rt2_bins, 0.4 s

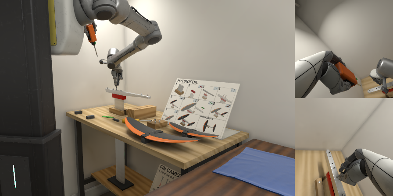R 740 -102 212, 6 0 -100, 100 4 6, 3, tips 17 40 135, 26 60 136, 7 58 135, -11 44 69. L 638 32 553, 38 -10 -92, -82 42 -39, 36, tips 14 -23 134, 25 -74 135, 7 -75 135, -11 -68 131. Base. Camera -829 -554 391, 97 14 -17, 15 -99 0

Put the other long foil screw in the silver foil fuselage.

0 128 128 125 128 128 128 255 128 128 128 128 128 128 128 128 128 128 128 128 128 128 128 128 128 128 203 128 128 128 128 128 128 128 128 128 128 125 129 128 128 128
